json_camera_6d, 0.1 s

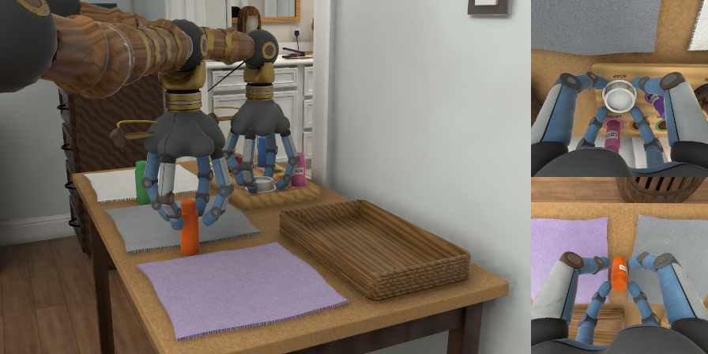R -133 62 1016, 0 96 27, 35 -26 90, 54, tips 0 -37 179, 37 0 179, 0 37 179, -37 0 179. L -11 6 1304, 1 96 27, -94 -9 33, 71, tips 0 45 179, 44 0 179, 0 -45 179, -44 0 179. Base. Camera 408, 0 -96 -27
{"right": {"position": [-0.133, 0.062, 1.016], "rotation": [-0.938, -0.090, 0.333, 0.345, -0.256, 0.903], "gripper": 0.054, "thumb": [0.000, -0.037, 0.179], "index": [0.037, 0.000, 0.179], "middle": [0.000, 0.037, 0.179], "ring": [-0.037, 0.000, 0.179]}, "left": {"position": [-0.011, 0.006, 1.304], "rotation": [-0.345, 0.255, -0.903, -0.939, -0.086, 0.334], "gripper": 0.071, "thumb": [0.000, 0.045, 0.179], "index": [0.044, 0.000, 0.179], "middle": [0.000, -0.045, 0.179], "ring": [-0.044, 0.000, 0.179]}, "base": [0.000, 0.000, 0.000]}

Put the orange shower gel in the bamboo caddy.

{"right": {"position": [-0.133, 0.066, 1.017], "rotation": [-0.938, -0.089, 0.334, 0.346, -0.256, 0.903], "gripper": 0.054, "thumb": [0.000, -0.037, 0.179], "index": [0.037, 0.000, 0.179], "middle": [0.000, 0.037, 0.179], "ring": [-0.037, 0.000, 0.179]}, "left": {"position": [-0.011, 0.006, 1.304], "rotation": [-0.345, 0.255, -0.903, -0.939, -0.086, 0.334], "gripper": 0.070, "thumb": [0.000, 0.045, 0.179], "index": [0.044, 0.000, 0.179], "middle": [0.000, -0.046, 0.179], "ring": [-0.045, 0.000, 0.179]}, "base": [0.000, 0.000, 0.000]}
